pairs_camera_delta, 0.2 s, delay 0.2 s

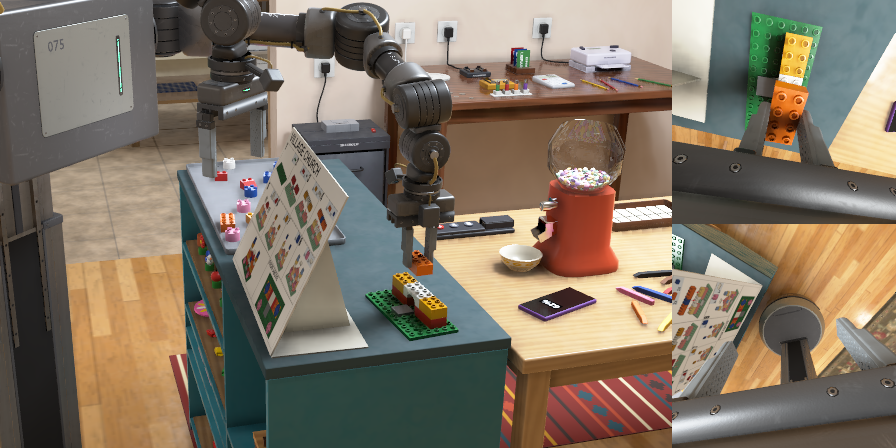R -151 -97 1476, -2 93 36, -51 30 -81, 110. L 147 62 1785, -2 93 36, 94 -10 31, 30. Base. Camera 803, 2 -93 -36

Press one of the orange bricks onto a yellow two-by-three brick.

R: position x=+0 y=+0 z=+0 | L: position x=+18 y=+24 z=-33 rotation rx=+0.3 ry=-2.2 rz=-1.4 grip=-30 | base forward=+0 left=+0 turn_left=+0.0
